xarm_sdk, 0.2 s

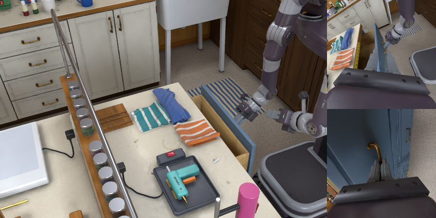R 450 -101 651, 74 1 -67, -67 -1 -74, 8. L 418 116 883, 9 -88 -46, -84 18 -51, 24. Base. Camera 1129 924 1780, -25 -72 -64, -93 36 -4
right.set_servo_cartesian([449.6, -100.9, 650.6, -132.0, 0.0, -89.0])
right.set_gripper_position(74)
left.set_servo_cartesian([418.2, 116.0, 883.2, -132.3, -46.3, -140.7])
left.set_gripper_position(213)
base.move(0.0, 0.0, 0.0)

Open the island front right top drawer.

right.set_servo_cartesian([436.0, -99.8, 651.8, -132.5, -0.2, -89.0])
right.set_gripper_position(0)
left.set_servo_cartesian([418.0, 116.3, 883.3, -132.3, -46.3, -140.7])
